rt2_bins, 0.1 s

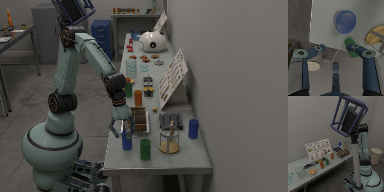R 300 -322 131, 14 -13 -98, 96 -22 16, 63, tips 0 -39 146, 34 20 147, -34 19 147. Base. Camera 291 -1430 878, 8 89 -45, 100 -9 -1

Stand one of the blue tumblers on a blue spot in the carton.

0 128 134 128 128 128 137 142 128 128 128 128 128 128 128 128 128 128 128 128
